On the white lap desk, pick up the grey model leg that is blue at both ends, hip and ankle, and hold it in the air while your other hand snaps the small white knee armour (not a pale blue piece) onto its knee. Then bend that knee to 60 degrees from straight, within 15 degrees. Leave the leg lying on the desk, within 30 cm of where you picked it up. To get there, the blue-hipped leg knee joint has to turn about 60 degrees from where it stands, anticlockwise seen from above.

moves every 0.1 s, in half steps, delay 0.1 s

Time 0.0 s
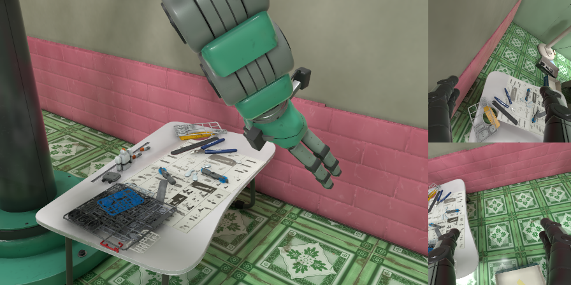C526 R529575390535577553575511434126t500425646i512574647m488574647e472470371 L504563554560570461473471408126t500575645i512426647m488426647e482454582

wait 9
L501502497t500499500i500501500m500501500
L511516482505506503500t500494500i500506500m500506500
L522532464513512506500t500488500i500512500m500512500
L532552442520516510500t500488500i500512500m500512500
L537564425525518513500t500490500i500511500m500511500
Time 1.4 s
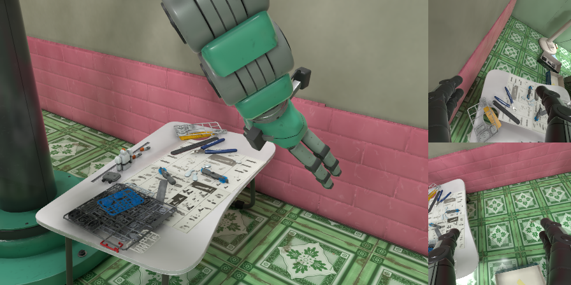C526 R529575390535577553575511434126t500425646i512574647m488574647e472470371 L507568549555574462468476408114t500566646i512435647m488435647e485455576

L533572412528520516500t500493500i500511500m500511500e534522357
L524574406529518518500t500495500i500511500m500511500
L516574400529516518500t500495500i500511500m500511500
L503576398527516519500t500494500i500511498m500511498
L489574399525514519500t500493499i500511493m500511493
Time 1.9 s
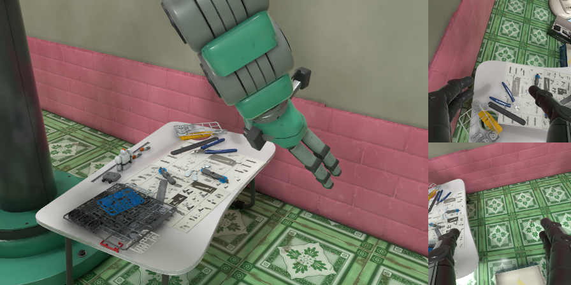C526 R529575390535577553575511434126t500425646i512574647m488574647e472470371 L514591522535590474454493412085t500555646i512453646m488453646e493465535

L482570399524514517500t500492499i500512488m500512488
L468572401523512518500t500491498i500512486m500512486
L462566407521512519500t500491495i500511490m500511490
L466548427513508515500t500491492i500511495m500511495
L471532450507506510500t500490488i500509498m500509498
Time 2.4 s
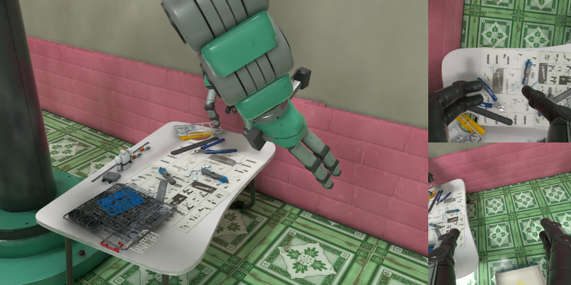C526 R529575390535577553575511434126t500425646i512574647m488574647e472470371 L506608499518598488445500417055t500543642i512470631m488470631e490476511

L478524465506504506500t500488488i500506499m500506499
L477526467506504506500t500490492i500503500m500503500
L476526466507504508500t500493496
L476532464507504508500t500495499
L474538464506504506500t500495500
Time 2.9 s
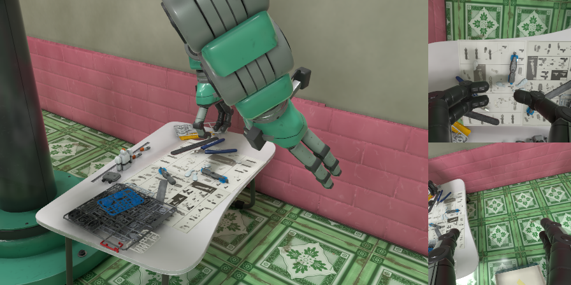C526 R529575390535577553575511434126t500425646i512574647m488574647e472470371 L500616489510599493442500419034t500528629i512477631m488477631e488483498

L468540466507504508500
L476544470504504507500
L487550485
L492542496
L499522498
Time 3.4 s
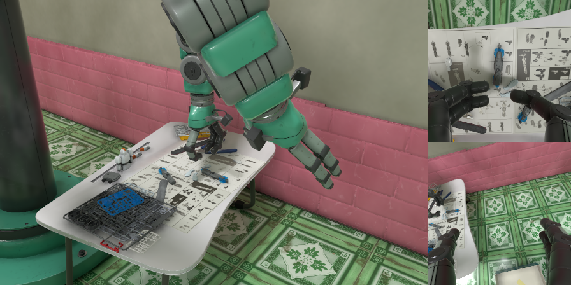C526 R529575390535577553575511434126t500425646i512574647m488574647e472470371 L494628482504600497439500421029t500524629i512477631m488477631e483494489

hold
hold
hold
L503516503
L504534505502502499500
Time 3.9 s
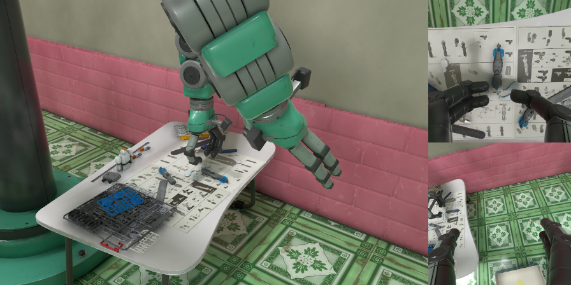C526 R529575390535577553575511434126t500425646i512574647m488574647e472470371 L494630482504600497439500421029t500524629i512477631m488477631e483497489

L504542505
L504540505499504498500
L504532505
L499522503
L498510501
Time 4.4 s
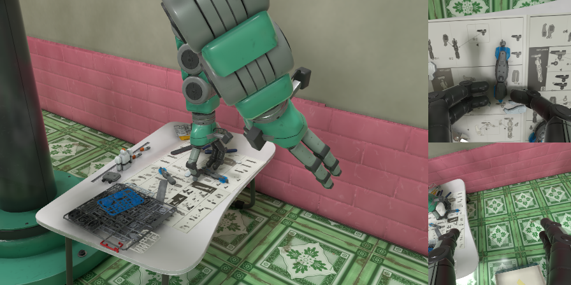C526 R529575390535577553575511434126t500425646i512574647m488574647e472470371 L495640483504600497438501422029t500524629i512477631m488477631e481507490

hold
hold
Lt500499501i500503500m500503500
Lt500496501i500505500m500505500
Lt500496500i500505500m500505500
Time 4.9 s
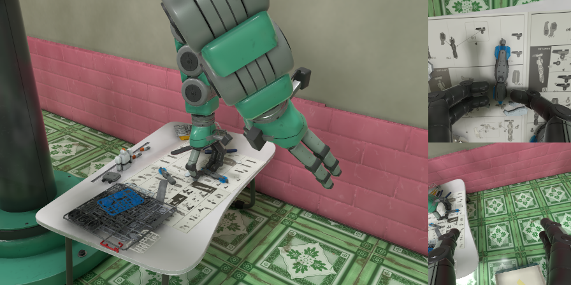C526 R529575390535577553575511434126t500425646i512574647m488574647e472470371 L495640483505600497438501422027t500523630i512479631m488479631e481509491

Lt500496500i500505500m500505500
Lt500497500i500505500m500505500
Lt500497500i500505500m500505500
Lt500497500i500505500m500505500
Lt500496500i500505500m500505500
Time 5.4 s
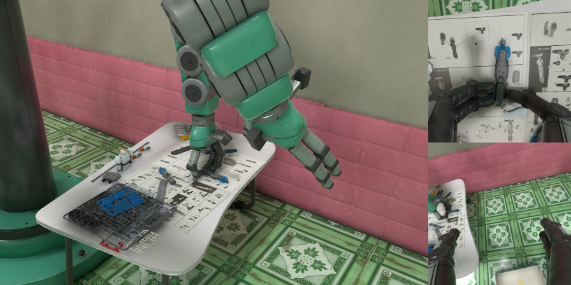C526 R529575390535577553575511434126t500425646i512574647m488574647e472470371 L495640483505600497438501422014t500517630i512487631m488487631e481509491

Lt500496500i500505500m500505500
Lt500500499i500501499m500501499
Lt500498497i500502498m500502498
Lt500496496i500503497m500503497
Lt500495497
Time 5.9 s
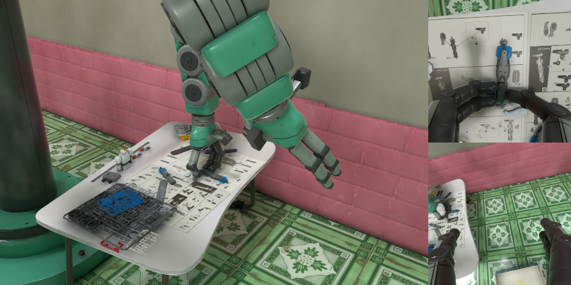C526 R529575390535577553575511434126t500425646i512574647m488574647e472470371 L495640483505600497438501422011t500517629i512489630m488489631e481509491

Lt500497499i500502499
Lt500495499i500503499m500504498
Li500504499m500505498
Lt500495498
L500500500
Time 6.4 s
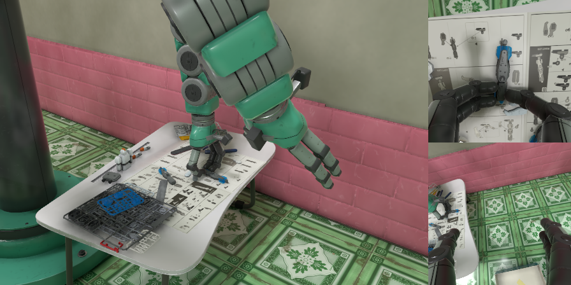C526 R529575390535577553575511434126t500425646i512574647m488574647e472470371 L495640483505600497438501422010t500516629i512489630m488489631e481508491

L500486500
L502468499
L502460499
L500464500
L500478500
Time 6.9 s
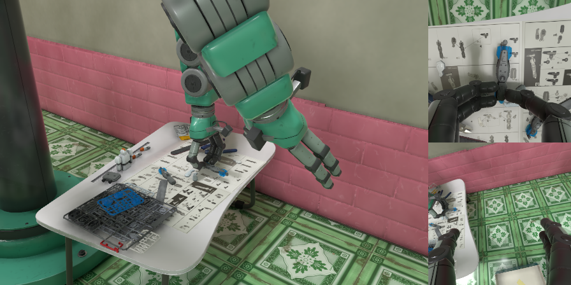C526 R529575390535577553575511434126t500425646i512574647m488574647e472470371 L495634483505600497438501422009t500516629i512489631m488489631e482503490

L500492500
hold
hold
Rt500503500i500498500m500498500 L499476503
Rt500508500i500492500m500492500 L494452506501498502500
Rt500512500i500488500m500488500 L472442524504486511500
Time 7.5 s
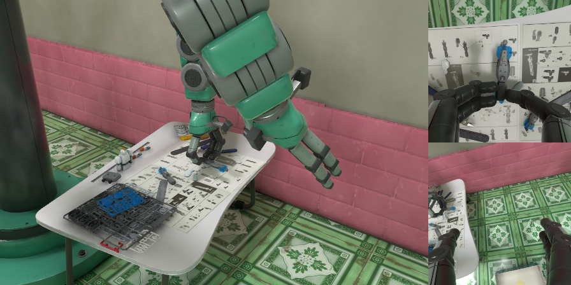C526 R529575390535577553575511434126t500426646i512573647m488573647e472470371 L495630484505600497438501422009t500516629i512489631m488489631e483498490

Rt500511500i500489500m500489500 L444444543507474523500
Rt500508499i500490499m500490499 L423446556510462530500
Rt500506500i500489500m500489500 L410450558512454538500
Rt500505500i500489500m500489500 L398448554512450543500
Rt500506500i500488500m500488500 L395448540510448543500
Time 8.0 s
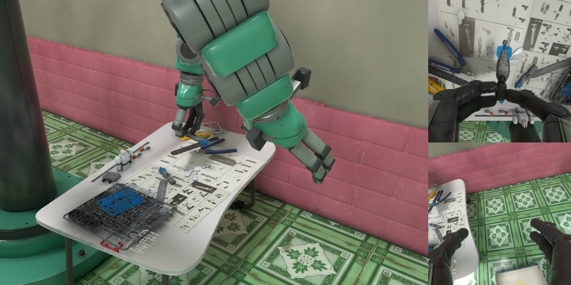C526 R529575390535577553575511434096t500441646i512554647m488554647e472470371 L476613497482598502465495406010t500516629i512489631m488489631e487481498

Rt500507500i500489500m500489500 L392448528508446546500
Rt500508500i500489500m500489500 L394448515508446546500
Rt500508500i500488500m500488500 L401446500506446546500
R496500501t500509500i500488500m500488500 L412446486503446547500
R477496507505496503500t500509500i500488500m500488500 L419446471500446546500
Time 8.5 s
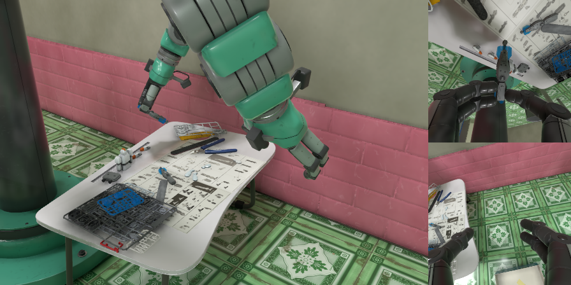C526 R529575390535577553575511434069t500452646i512538647m488538647e472470371 L447599500448585489515497401010t500516629i512489631m488489631e490477512

R454492515512492505500t500509500i500495500m500495500 L428446460498446547500
R428488523519490507500t500510500i500495500m500495500 L444446451496446545500
R409486531524486509500t500512500 L457444444496446545500
R396484537528484510500t500503499i500495499m500495499 L472444438493444544500
R389484542532484509500t500512497i500489497m500489497 L489446432491444543500
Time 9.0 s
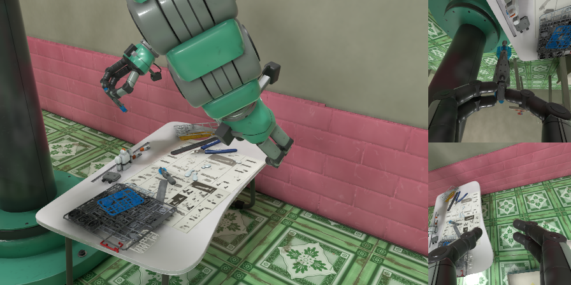C526 R515573395528572564578522442047t500465646i512529647m488529647e467468366 L432585489432562461555509417009t500516629i512489631m488489631e490479522

R389484542536486507500t500504500i500501500m500501500 L507446431486444542500
R389484546538486507500t500508499i500497500m500497500 L522444432484444543500
R389484546539486504500t500499501i500505501m500505501 L541444437484442541500
R389482546542488501500 L556444440482442537500
R391482546546490500500 L574444449480442536500
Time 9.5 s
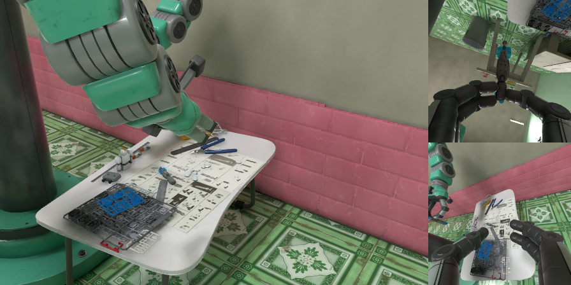C526 R482567408515547587583542463034t500473645i512525646m488525646e452475356 L437568468447529420584531456009t500516629i512490631m488489631e486487535

R393482545550492499500 L584444454477442535500
R398482541551494496500 L585450452478444530500
R407484536549496495500 L574460443481452525500
R437486533537498497500 L545474418486470515500
R466494530520498498500 L516488398494488506500
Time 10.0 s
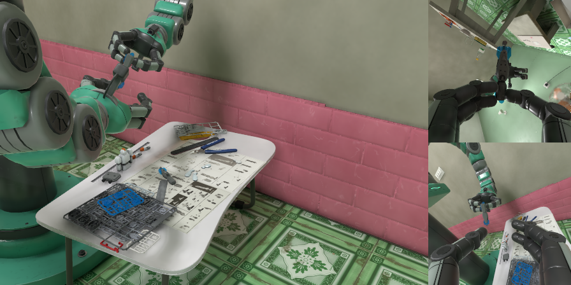C526 R458561419512510599586549485038t500472645i512527646m488527646e440492351 L457555455482506402587548487009t500516629i512490631m488489631e482490537

R485500518510498499500 L499496404
L493500427
R500500500 L494502460
L498502486
hold
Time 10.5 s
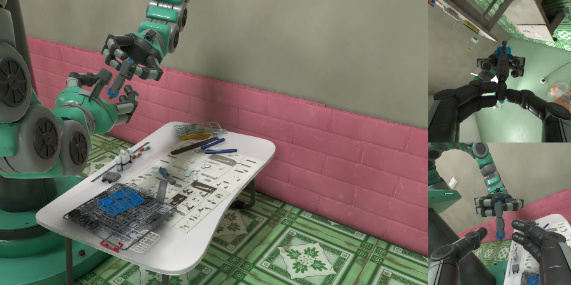C526 R453560423511500599586550490038t500472645i512527646m488527646e438497352 L458553434486503401586550490009t500516629i512490631m488489631e479490516

L500500500500498500500t500496499m500505497
hold
R501500502t500502500i500498500m500498500 Lt500495498i500505498m500506497
R502500514 L500500500504502499500
R503500528t500511497i500492498m500492498 L500500500508506499500
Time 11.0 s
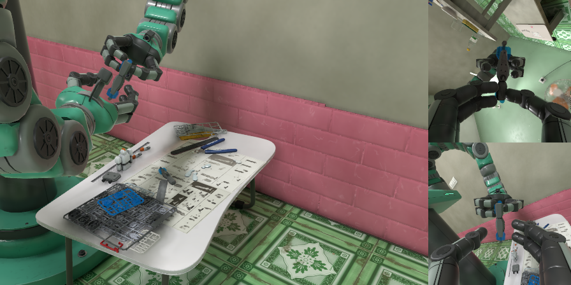C526 R453560423511500599586550491038t500472645i512527646m488527646e439497352 L458553434487503401586550491009t500516631i512490630m488490630e479490516

R503502535t500501500i500500501m500500501 L500500500512506498500
R503502535t500508498i500494499m500494499 L502500499510506499500
R503500530t500497502i500501501m500501501 L502498499506504500500
R503498522
R501500510 Lt500493497
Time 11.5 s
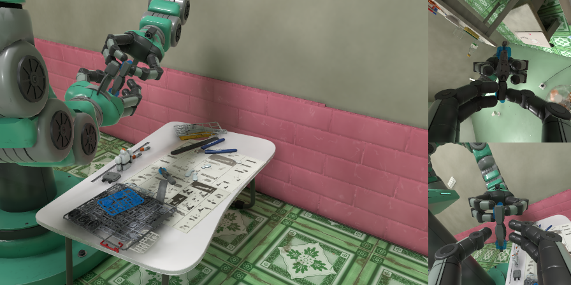C526 R454560432511500599586550491025t500479644i512522646m488522646e442498356 L458553434483510402586550490009t500516631i512491631m488490630e481485517

hold
Rt500499500
hold
Rt500504500i500498500m500498500
Rt500505500i500496500m500496500
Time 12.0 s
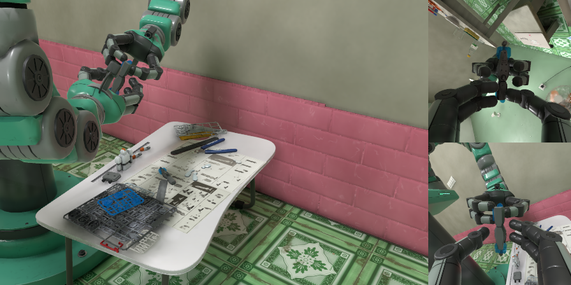C526 R454560433511500599586550491031t500475646i512523646m488523646e442498357 L458553434483511402586550491009t500516631i512491631m488490630e481485517

Rt500505500i500496500m500496500
Rt500506500i500496500m500496500
Rt500505500i500496500m500496500 Lt500493495i500504498m500505498
Rt500505500i500496500m500496500
Rt500505500i500496500m500496500
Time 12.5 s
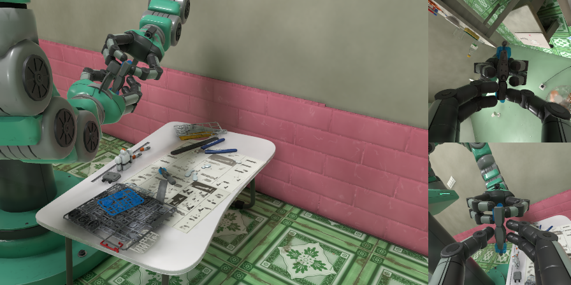C526 R454560433511500599586550491017t500483646i512518646m488518646e442498357 L458553434483511402586550491009t500516631i512490631m488490631e481485517

Rt500501500i500496500m500500501
Ri500496500m500501500
Ri500495500m500500499
Rt500504499i500499500m500497499
Rt500507498i500498499m500494499
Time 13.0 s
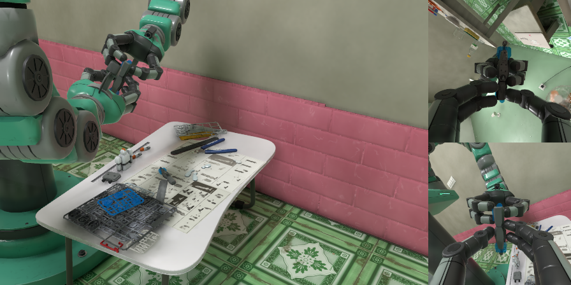C526 R454560433511500599586550491015t500484646i512514647m488518647e442498357 L458553434483511402586550491009t500516631i512490631m488489631e481485517

Rt500509497i500497498m500494499
Ri500495498m500494498
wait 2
Lt500497498i500502499m500503499
Lt500499500i500501500m500501500
Lt500501500i500499500m500499500
Lt500502500i500498500m500498500
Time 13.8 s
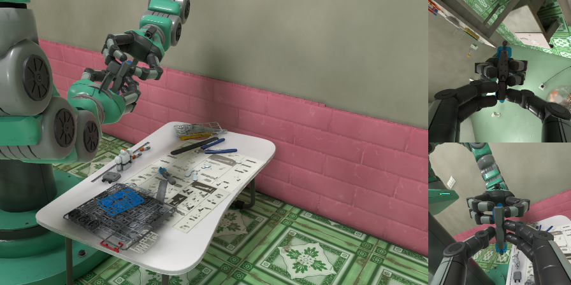C526 R454560433511500599586550491012t500486646i512514646m488516647e442498357 L458553434483511402586550491009t500516631i512490631m488489631e481485517

Lt500503500i500497500m500497500
Lt500504500i500496500m500496500
Lt500507500i500490500m500491500
Lt500506499i500490499m500490499
Lt500503499
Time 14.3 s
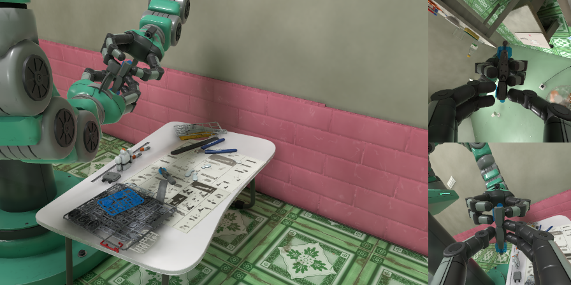C526 R454560433511500599586550491012t500486646i512514647m488516647e442498357 L458553434483511402586550491018t500521631i512485631m488485631e481485517

hold
Li500498500m500499500
hold
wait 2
L502502518497498499500
L504506539494496500500
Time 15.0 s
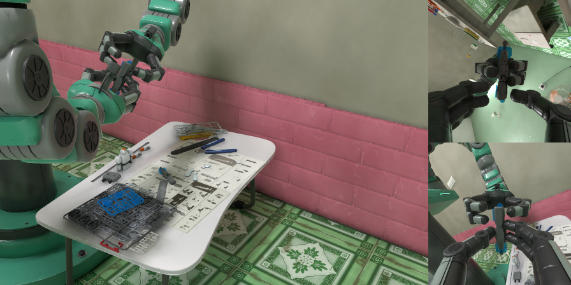C526 R454560433511500599586550491012t500486646i512514647m488516647e442498357 L458553434483511402586550490029t500524630i512478630m488478631e481486518

L504508560490494501500
L507508573486492502500
L506506565488494502500
L503508549490496501500
L500504525
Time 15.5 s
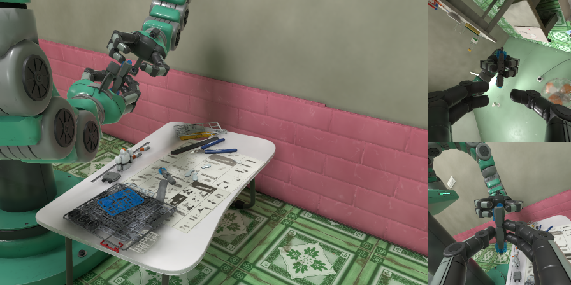C526 R454560433511500599586550491012t500486646i512514647m488516647e442498357 L459555449488502401586550491029t500524630i512477630m488478631e482493531

L500500506
hold
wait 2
Lt500506506i500494506m500494506
Lt500521515i500478515m500478515
Lt500537516i500460516m500460516
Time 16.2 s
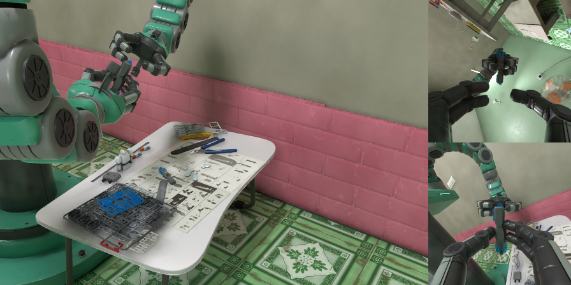C526 R454560433511500599586550491012t500486646i512514647m488516647e442498357 L459555452489500401586550490031t500525631i512476632m488476632e481495534

Lt500539510i500457509m500456509
Lt500528503i500470502m500470502
Lt500518499i500485499m500485499
Lm500495499
Lt500504499
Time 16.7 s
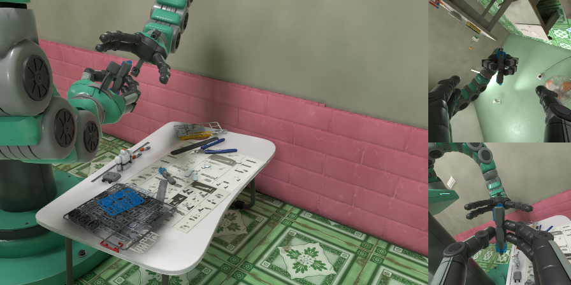C526 R454560433511500599586550491012t500486646i512514647m488516647e442498357 L459555452489500401586550490126t500573647i512427647m488427647e481495534

L499500504t500498499i500503500m500503500
L497502522t500492499i500509500m500508500e492502521
L490508541501502497500t500489500i500511500m500512500
L470520543509518489500t500489500i500511500m500511500
L449532537516538478500t500491500i500511500m500511500
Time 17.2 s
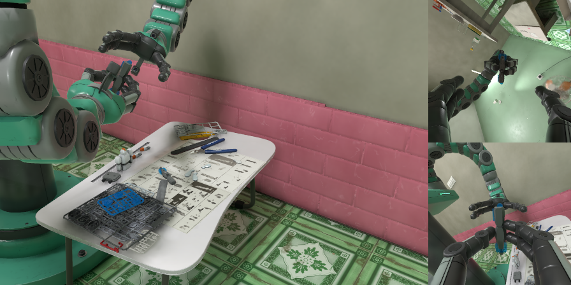C526 R454560433511500599586550491012t500486646i512514647m488516647e442498357 L457557458487501401587549489112t500566646i512436647m488436647e481495538

L438542541519550469500t500493500i500511500m500511500
L436550550520556464500t500495500i500511500m500511500
L446550559519558460500t500494500i500511500m500511500
L458550566518558458500t500494500i500511500m500511500
L477552572516556457500t500492500i500511500m500511500
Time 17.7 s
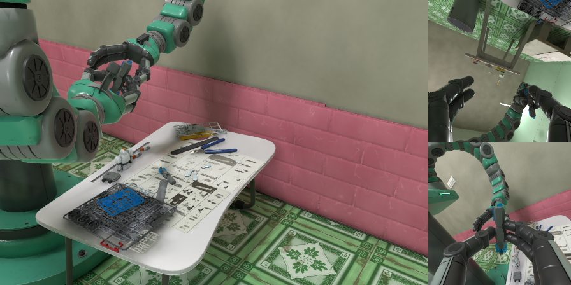C526 R454560433511500599586550491012t500486646i512514647m488516647e442498357 L441569472448526418585526454086t500555646i512452647m488452647e487490537

L491550576514556458500t500492500i500511500m500511500
L508548577511556456500t500491500i500512500m500512500
L526548576511556455500t500491500i500512500m500512500
L542548573509558455500t500491499i500513499m500512499
L555548566507558456500t500491499i500512499m500512499
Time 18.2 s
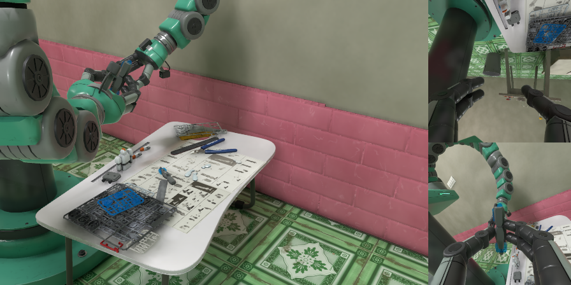C526 R454560433511500599586550491012t500486646i512514647m488516647e442498357 L442583493432557453558503419057t500543646i512469647m488469647e493481532

L572548561504556455500t500488500i500506500m500506500
L584546553502556453500t500488500i500505500m500505500
L598548542500556454500t500488500m500503500
L606548529498556454500t500499500
L617548517497556453500t500497499i500505499m500505499
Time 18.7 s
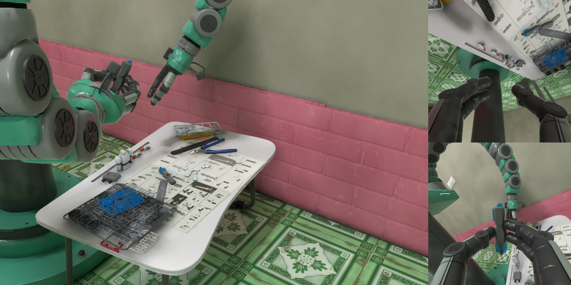C526 R454560433511500599586550491012t500486646i512514647m488516647e442498357 L463597508446583486509489401031t500527646i512479647m488478646e497476522

L619544506498554454500t500496500i500501500m500501500
Rt500506498m500493498 L621544491496552455500t500496500i500501500m500501500
L622544480494552456500t500494499i500503499m500503499
L619544470492552456500t500498500i500499500m500499500
L612546462493550458500
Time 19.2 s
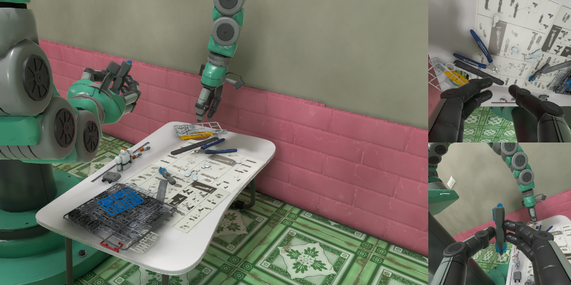C526 R454560433511500599586550491012t500485646i512514647m488516647e442498357 L496609508478598501457491410023t500522645i512482646m488482646e498478512

L598554458492542463500i500497501
L576562463493532471500
L541564478496518482500
L518556490
L499538498
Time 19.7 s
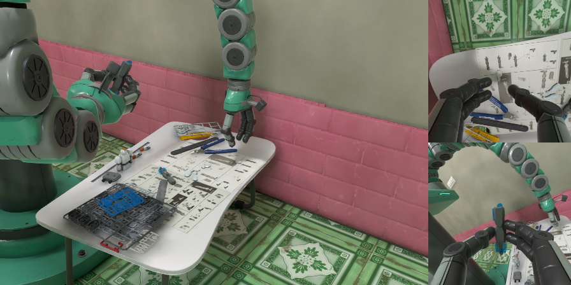C526 R454560433511500599586550491012t500485646i512514647m488516647e442498357 L516624500501600500432500426025t500522645i512480647m488480646e497493507

hold
hold
hold
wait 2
L502500499
L504500499
